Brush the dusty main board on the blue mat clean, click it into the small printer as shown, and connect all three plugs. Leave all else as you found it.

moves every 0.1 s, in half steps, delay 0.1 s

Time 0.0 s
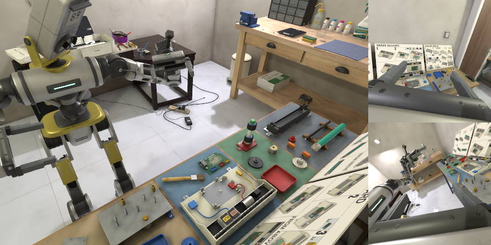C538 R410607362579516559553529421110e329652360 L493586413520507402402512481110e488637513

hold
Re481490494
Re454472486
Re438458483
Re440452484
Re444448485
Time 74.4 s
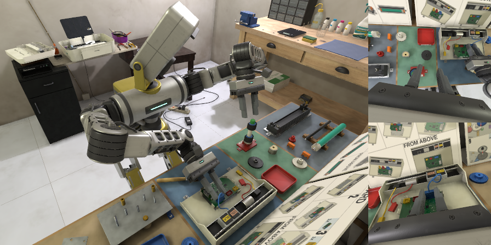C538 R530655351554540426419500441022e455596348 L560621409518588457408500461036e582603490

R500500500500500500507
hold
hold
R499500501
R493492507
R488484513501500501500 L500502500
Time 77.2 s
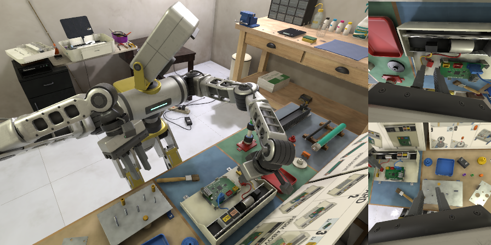C538 R474620345537588471438500422029e387598350 L552654367485593534409500459022e558608421

L502512504495494512500
L500518506496496510500
L498516506
L496516504
L496516504
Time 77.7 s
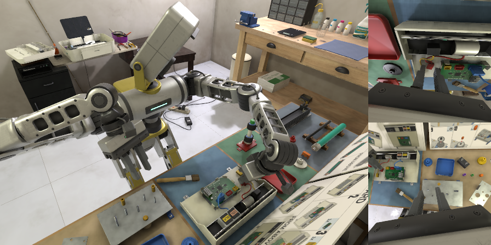C538 R474621345537588471438500422029e387598350 L552657368478592532410494457022e561610423

L496516504
L497510503500498500500
L501506499500496500500
L504502493501494496500
L506502490502494491500
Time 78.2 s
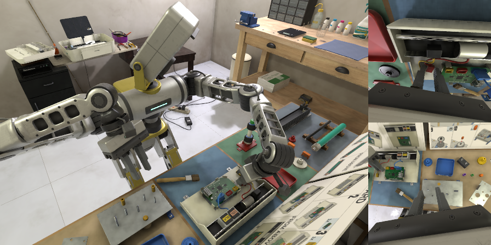C538 R474621345537588471438500422029e387598350 L551661369478592531411494455022e563611424

L505500491504496490500
L502500494504498493500
hold
hold
hold
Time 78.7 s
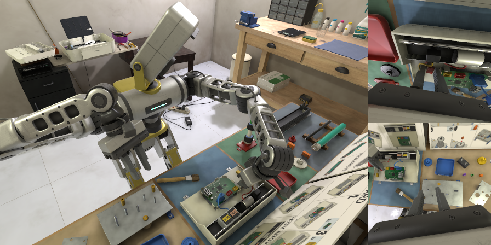C538 R474621345537588470438500422029e387598350 L552661367482593533412500453022e560611421

L500500500501500501500
L501500499507500504500
L500500500513502506500
L499502501516504509500e457506467
L499498499515502508500e447496466
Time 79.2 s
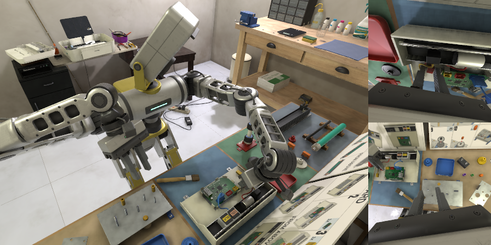C538 R474621345537588470438500422029e387598350 L553661367480591538412500453022e557612418

L500496497
hold
L501500501500502500500
hold
hold
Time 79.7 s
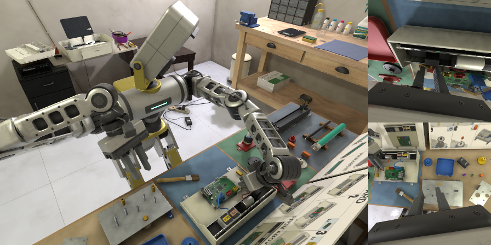C538 R474621345537588471438500422029e387598350 L553660367478587544411500454022e550612414

L500498500
hold
L500498500
hold
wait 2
L500500500500500500478
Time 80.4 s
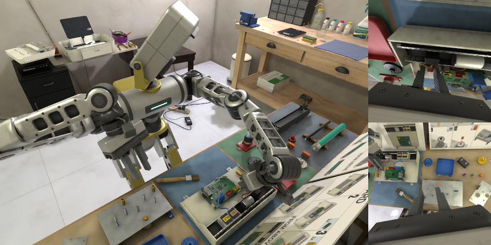C538 R474621345537588470438500422029e387598350 L553660367478587544411500454022e550612414

hold
hold
hold
L500496500494500498500
L499490501487500491500
L497482503478498486500
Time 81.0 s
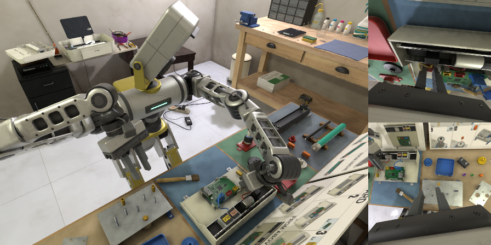C538 R474621345537588471438500422029e387598350 L552660367479588542411500455015e551611415

L495476506468498482500e546426565
L490472505460498478500
L486476501454498473500
L480484493451498470500
L477492487451496470500
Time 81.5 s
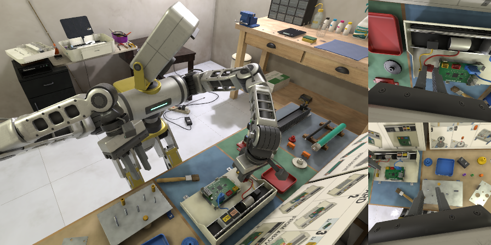C538 R474621345537588471438500422029e387598350 L551654368496599513412503453015e562593432

L473496482451494470500
L475498480449494471500
L475500480450496469500
L475500480450496469500
R500500500 L475500480449494471500
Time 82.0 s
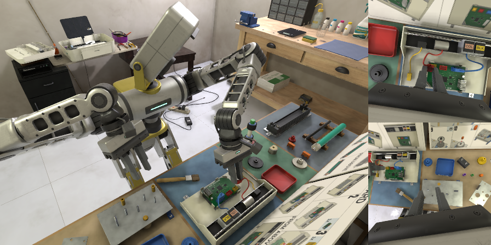C538 R474621345537588471438500422029e387598350 L544652363525591468415504447015e560579443

L475498480450494472500
L478498480453494472500
L482500481456494474500
L489504485463496481500
L495504490477498487500
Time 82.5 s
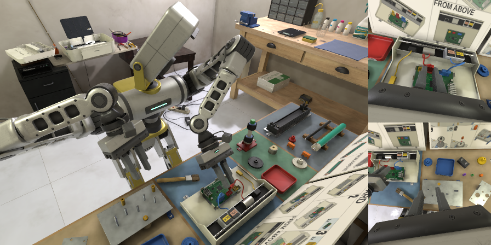C538 R474621345537588471438500422029e387598350 L538653358547560436419502442015e547573437

L500504494485498492500
hold
hold
hold
hold
hold
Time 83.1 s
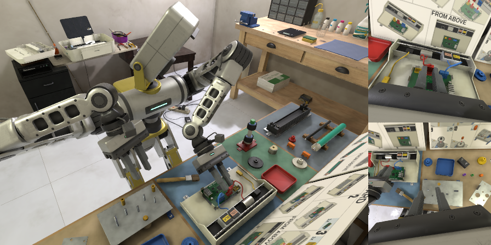C538 R474621345537588470438500422029e387598350 L538653357552549430420499440015e545576432

L499504501
L499508501503502500500
L499510501
L500510500
L500514500e494504492
L500516500
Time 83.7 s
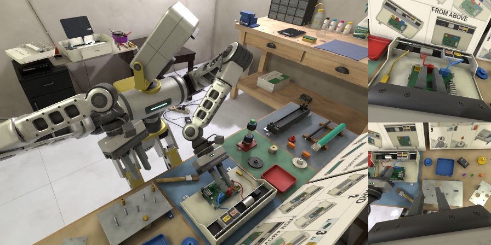C538 R474621345537588470438500422029e387598350 L537656357551549430419500441015e546577431

L500516500
L500522500
R501502499501500501500 L500528500
L500532500
hold
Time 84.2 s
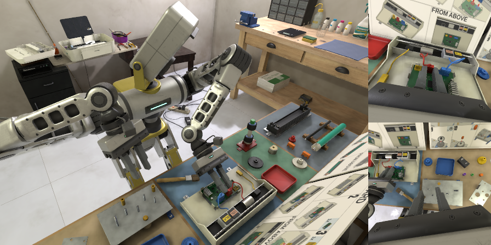C538 R474620345537588471438500422029e388598350 L537657357553546428419500441015e545578429

hold
L500522500
L500512500
L500504500
L500498500
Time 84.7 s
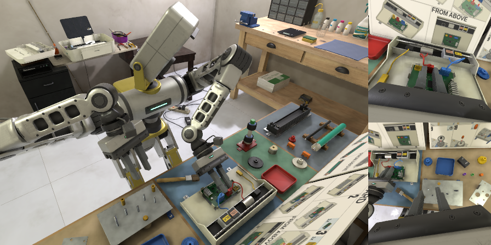C538 R474621345537588471438500422029e388598350 L537657357552547429419500441015e545578429

L500496500
hold
hold
L499496499500500500510
L500496500500500500506
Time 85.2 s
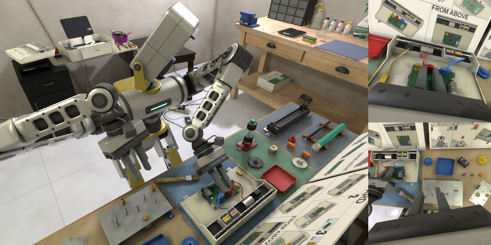C538 R474621345537588471438500422029e388598350 L537656357551549430419500441020e546577431

hold
hold
L495498503e492494501
L491490510e489488506
L491482519503500503500
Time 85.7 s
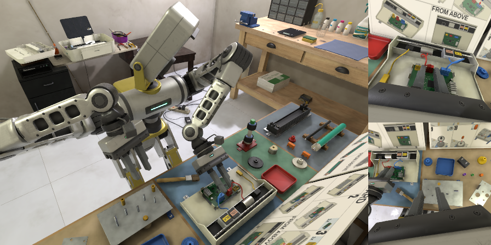C538 R474621345537588471438500422029e388598350 L537656358551550430419500441021e545577431

L495472527512500508500
L502472531524500516500
L512478529534500525500
L520490523540500530500
L524498518544502531500
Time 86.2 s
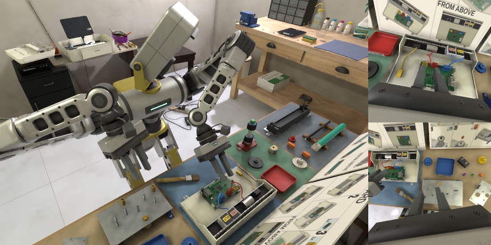C538 R474621345537588471438500422029e388598350 L538649365543569442419500441021e549571442

L524506516547502534500
L526508515547502534500
L525510517547504534500
L525508517549504532500
L525508517549504532500
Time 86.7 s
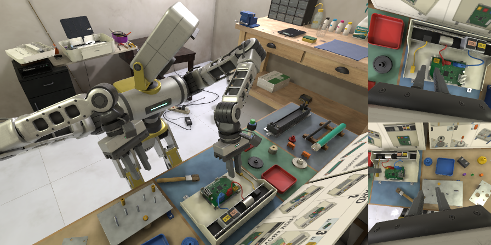C538 R474621345537588471438500422029e388598350 L545651369516596477418500443021e561578447

L525508517547504534500
L525508517546502533500
L526508515547502531500
L522510514540502527500
L515512513530502521500
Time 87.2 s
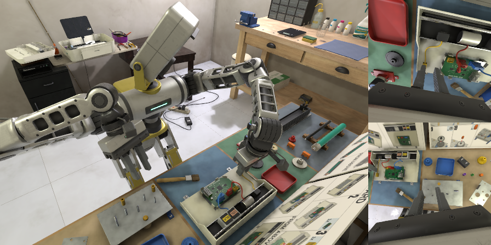C538 R474621345537588471438500422029e388598350 L551653373487597520417500445021e564592436

L509510511519500512500
L503508505
L500506503
hold
L501502499500500500500
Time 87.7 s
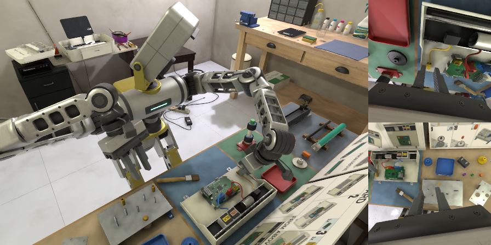C538 R474621345537588471438500422029e388598350 L553655375479593531416500445021e563598430

L501500499
hold
hold
L501506501500494500500
L500512503500490500500
L499516504
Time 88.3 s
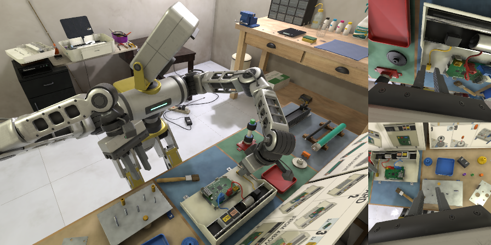C538 R474621345537588471438500422029e388598350 L553656375478593531418500443021e564598430

L496516504
L496518504
L498516506
L499514504
L497510503
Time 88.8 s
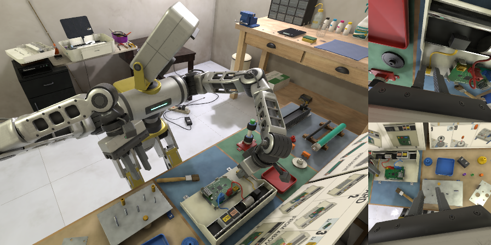C538 R474621345537588471438500422029e388598350 L552660377478593530419500441021e565599431

hold
L499502501
hold
hold
L500500500500500500479
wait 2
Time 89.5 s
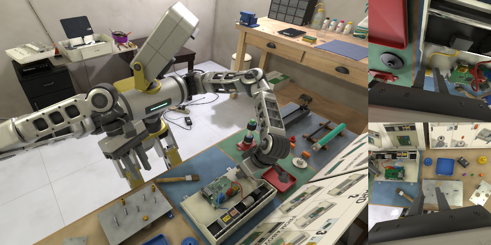C538 R474621345537588471438500422029e388598350 L552661377478593530419500441015e566600432

hold
L501494499496500496500
L503484497488500489500e501472520
L505472494478498483500e504456535
L504466490466498475500e506446551
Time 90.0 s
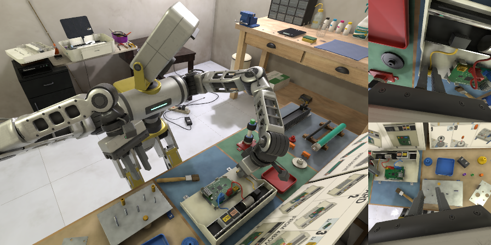C538 R474621345537588471438500422029e388598350 L552660377481595527419500442011e566597433

L499468483456500469500e503444556
L493478478453500466500
L489488477453500466500
L486492477453500466500
L484494475454500465500
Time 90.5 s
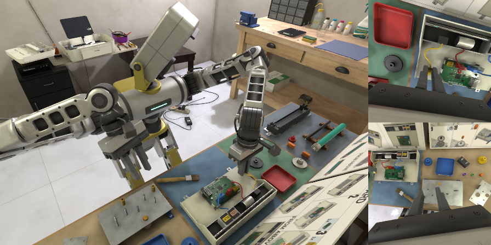C538 R474621345537588471438500422029e388598350 L551653372509599489419500441011e566584446

L484494475454500465500
L484496475454500465500e469466499
L485496478451500465500e477484487
L486496477451500465500e474494472
L484494475453500466500
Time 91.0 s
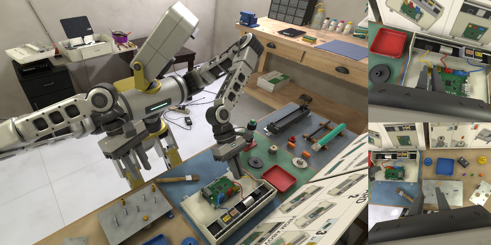C538 R474621345537588471438500422029e388598350 L547652366538577449419501441011e559575448

L486496477456500469500
L490500481460500473500
L495502485470500479500
L497502492482500487500
L498502496491500495500e490506484
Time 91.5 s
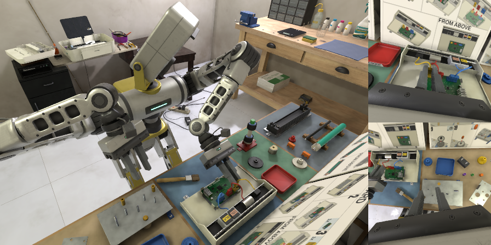C538 R474621345537588471438500422029e388598350 L544652361554542427420501441011e553578436

hold
hold
hold
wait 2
L500502500
L500504500
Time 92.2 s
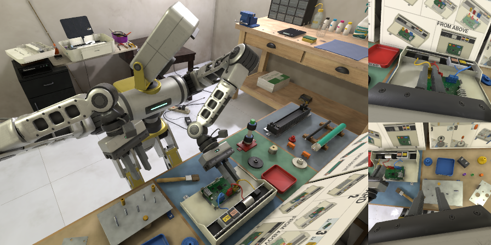C538 R474621345537588471438500422029e388598350 L544652361555538426420500441011e551579434

L500508500
L500510500
L500512500
L500516500
L501518499
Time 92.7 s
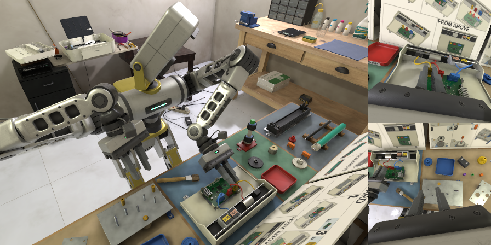C538 R474621345537588471438500422029e388598350 L544654361555538425420500441011e552580433

L500522500500500500500
L500528500
L500532500
L500532500
L500530500
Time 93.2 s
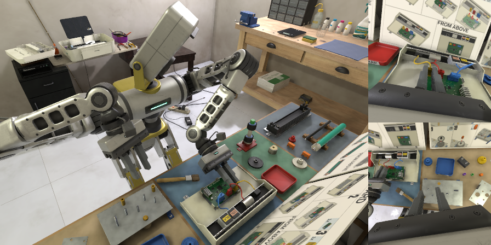C538 R474620345537588471438500422029e388598350 L544655361556533424420499440011e552582430

L500522500e497498500
L500510500
L500502500
L500496500
R500498500
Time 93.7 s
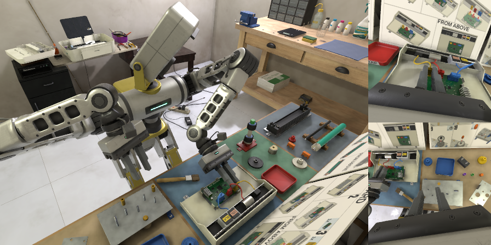C538 R474621345537588471438500422029e388598350 L544655361555536425420500441011e551581431

L500494500
hold
hold
L500500500
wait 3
L500500500500500500500
hold
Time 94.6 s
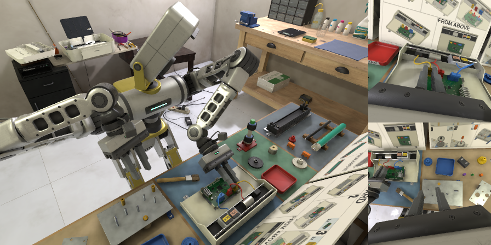C538 R474621345537588471438500422029e388598350 L544655361555538425419500441011e552581432

hold
hold
L500500500500500500510
L500500500500500500506
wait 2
L497500500
L496494504
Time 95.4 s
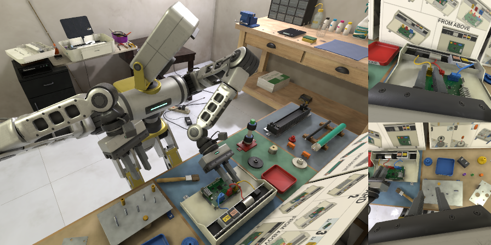C538 R474621345537588471438500422029e388598350 L544655361555538425420500441017e552581432

L492488509
L488484513
L485484516
L488488516
L492492512
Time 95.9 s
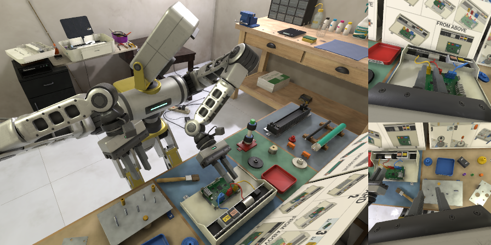C538 R474621345537588471438500422029e388598350 L541651364555538425419500441017e551579434

L498496506
hold
hold
R500500500500500500540 L500500503500500500540
L499494510504502501540
L500486521510502506540
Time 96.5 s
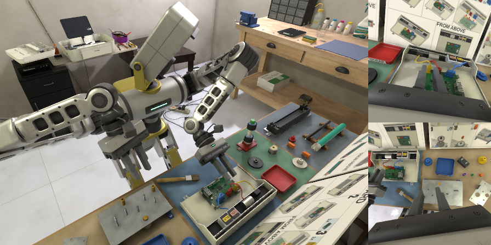C538 R474621345537588471438500422035e388598350 L541650365555538425419500441019e551578435

L502476537518504510520e515464567
L503470551524506516500e521458594
L504464559527508518500
L504460562527508518500e535484614
L502460561528508517500e549512605
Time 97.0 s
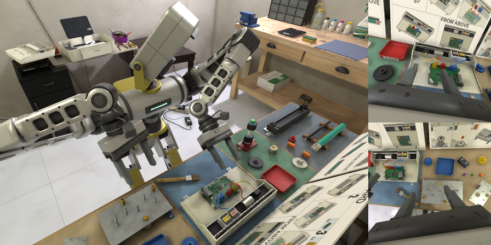C538 R474620345537588471438500422069e388598350 L541644376547555431417501445068e556570454

L502462561529508518500e552532592
L504464559529508518500e539530583
L503466556526506515500
L501474544521506513500
L500482530515504508500
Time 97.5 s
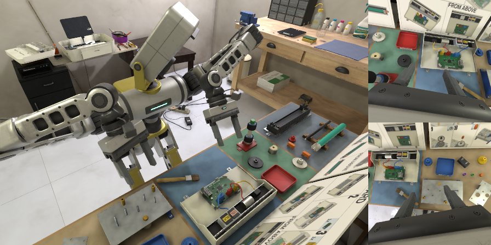C538 R474621345537588471438500422069e388598350 L542633392532577445413500451070e567575479

L501492514507502504500
L502498504
hold
hold
hold
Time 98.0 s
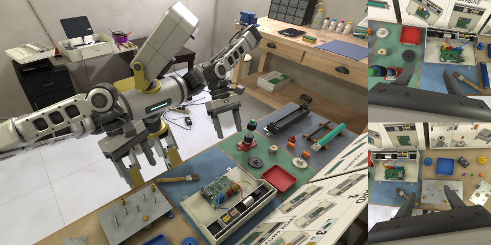C538 R474621345537588471438500422069e388598350 L542631396527582449412500453070e568576483

hold
hold
hold
hold
hold
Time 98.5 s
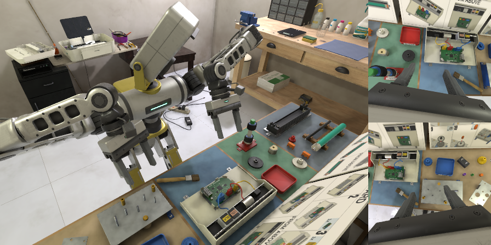C538 R474621345537588471438500422069e388598350 L542631396527582449412500453070e568576483

hold
hold
hold
hold
hold
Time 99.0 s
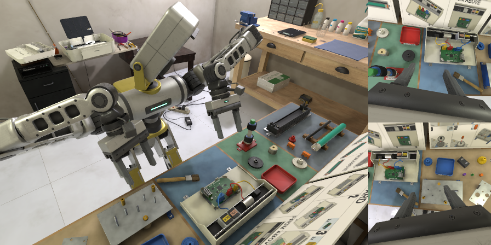C538 R474621345537588471438500422069e388598350 L542631396527582449412500453070e568576483

done
